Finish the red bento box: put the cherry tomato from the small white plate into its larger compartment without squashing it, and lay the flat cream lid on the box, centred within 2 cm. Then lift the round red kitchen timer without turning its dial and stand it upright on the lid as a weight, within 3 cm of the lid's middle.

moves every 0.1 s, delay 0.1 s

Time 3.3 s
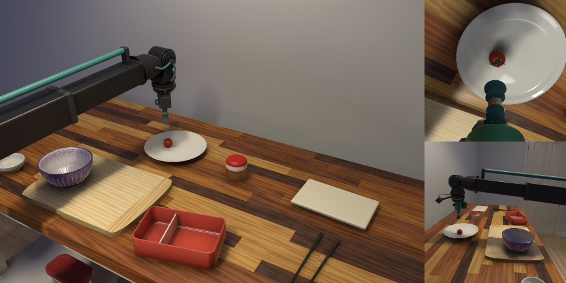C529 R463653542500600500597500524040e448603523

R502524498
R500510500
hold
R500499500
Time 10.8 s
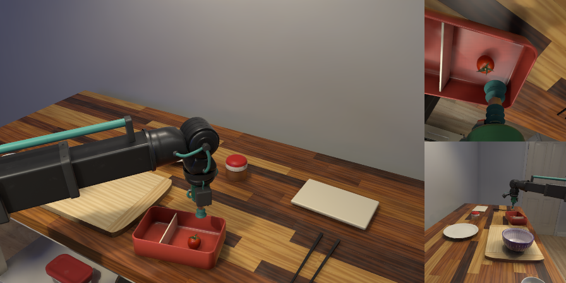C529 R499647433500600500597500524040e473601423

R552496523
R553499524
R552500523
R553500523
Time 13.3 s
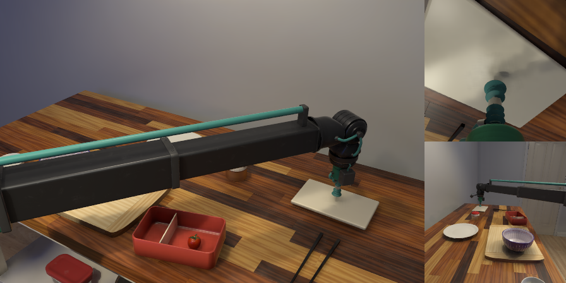C529 R578666467500600500597500524040e555617458

R500511499
R500506500
hold
hold
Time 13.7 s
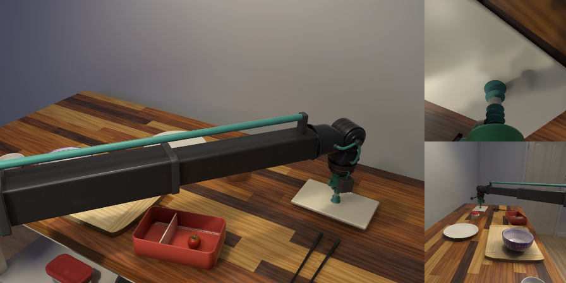C529 R578668467500600500597500524000e555619458

R500499500
R499491500
R498480500
R494468498
R489461496
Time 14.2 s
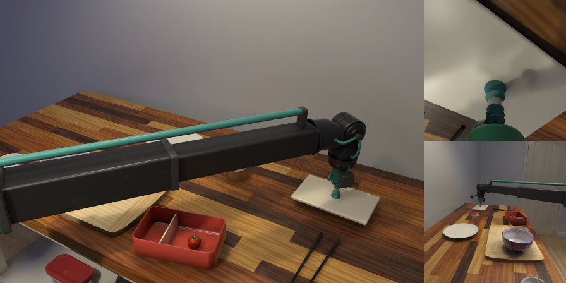C529 R577661466500600500597500524000e554613457

R484462494
R483470494
R489483496
R496494498
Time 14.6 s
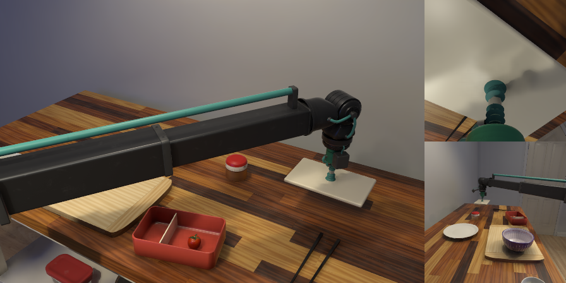C529 R571648464500600500597500524000e548601455

hold
hold
R488499496500499500500
R474499491500497500500
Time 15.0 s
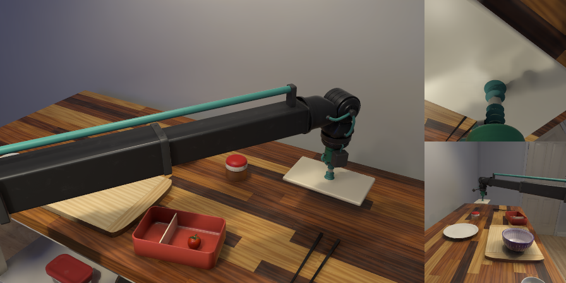C529 R568648463500600500597500525000e546601454

R460498486500496500500
R455498483500496500500
R452499482500495500500
R452499482500495500500
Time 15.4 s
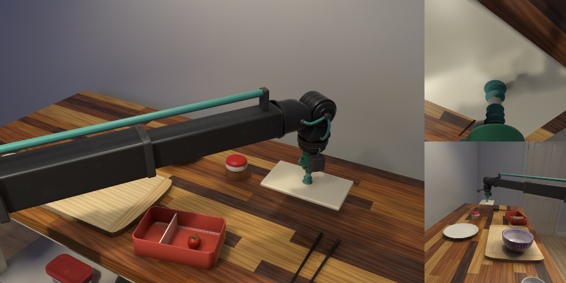C529 R549648456500600500595500531000e528601448

R451498482500495500500
R451498482500494501500
R450499482500494501500
R451499482500494500500
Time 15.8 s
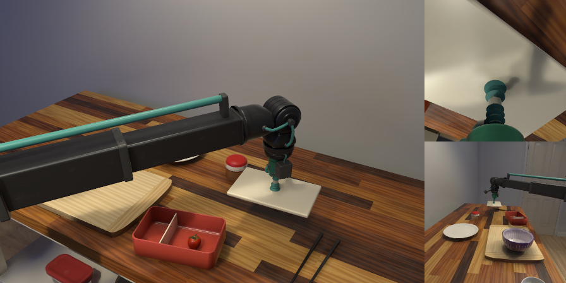C529 R528647448500600500592500539000e507600440

R451499482500494500500
R451499482500495500500
R451499482500495500500
R450499482499494500500
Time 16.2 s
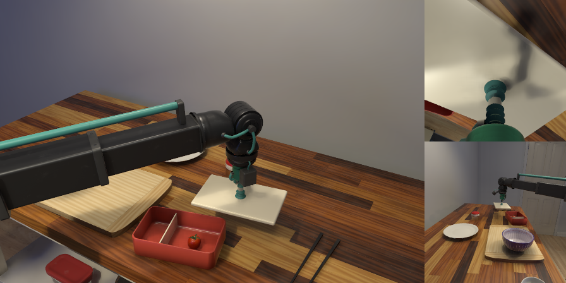C529 R507647440500600500589500546000e486600432

R451499482499495501500
R452500482500496501500
R454503483500496500500
R458507484500497500500
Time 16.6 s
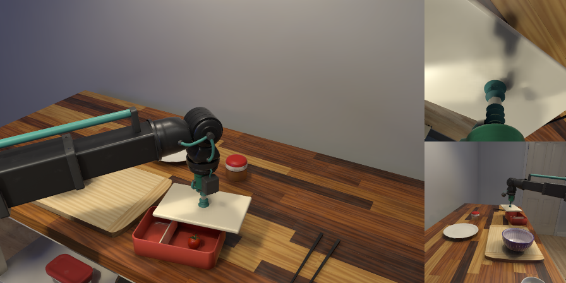C529 R489647434500600500586500551000e466601425

R470513489
R485517495
R495516499
R499512500
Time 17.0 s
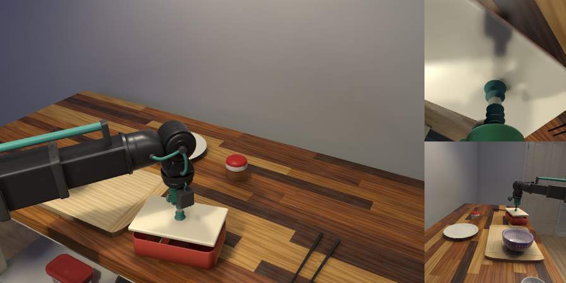C529 R481653431500600500585500552000e458606421

R500508500
R501506500
R500505500
R500504500
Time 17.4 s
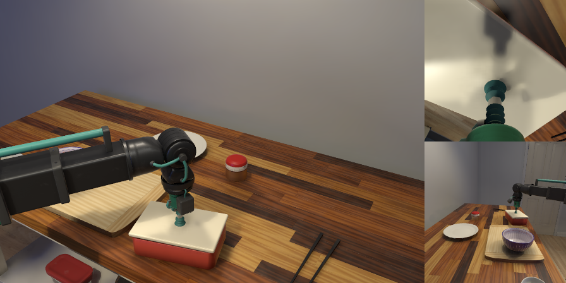C529 R481657431500600500585500552000e458609421

R500503500
hold
hold
R500502500500500500530
hold
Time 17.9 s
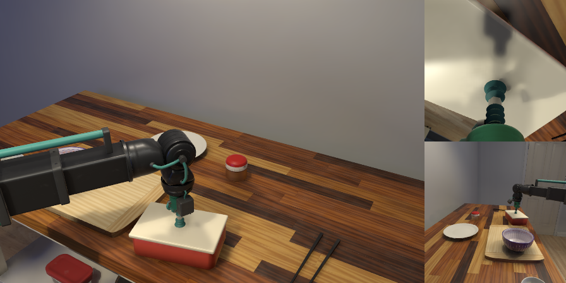C529 R481657431500600500585500552000e458609421

hold
hold
hold
hold
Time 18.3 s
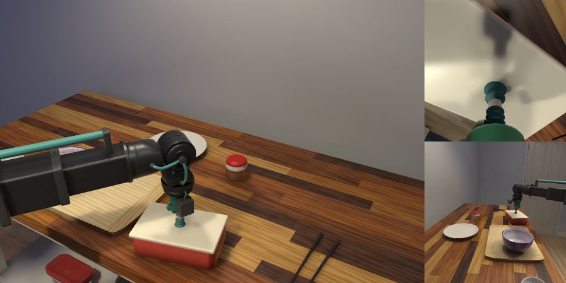C529 R481657431500600500585500552040e458609421

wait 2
R500486500
R502472504
R508468516
R515471530
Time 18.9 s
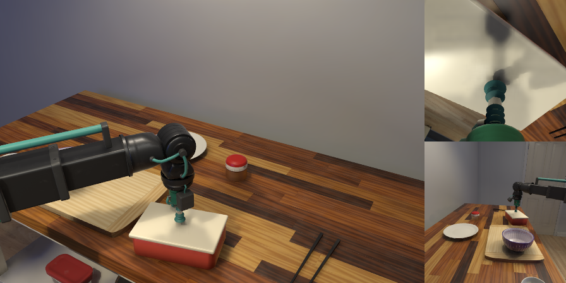C529 R481650432500600500585500552040e459602424

R520483540
R523493546
R524499548
R524500548
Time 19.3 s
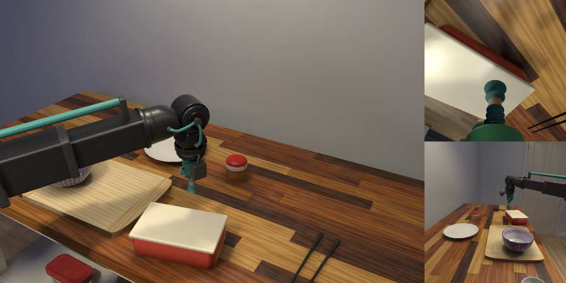C529 R490643450500600500585500552040e469597441

R524500548
R524500548
R524500548
R524500548
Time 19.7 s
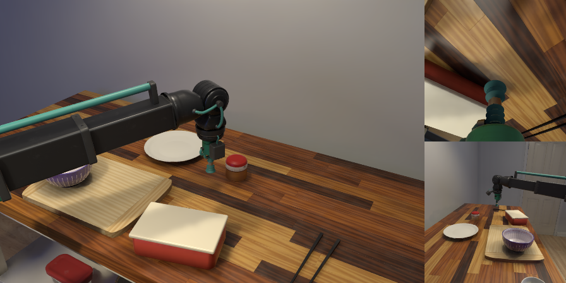C529 R500643470500600500585500552040e480597460

R524500549
R524501549
R523504547
R521508543
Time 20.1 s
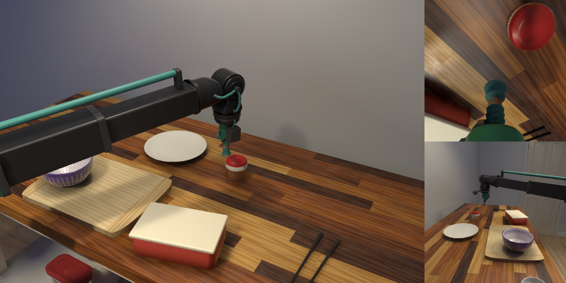C529 R512644493500600500585500552040e491598479

R514516529
R507522515
R502515504
hold
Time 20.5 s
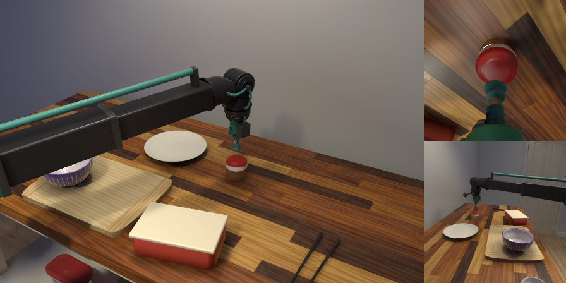C529 R516651501500600500585500552040e495604487

R500500500
hold
R500501500500500500460
R500508500
R500514500
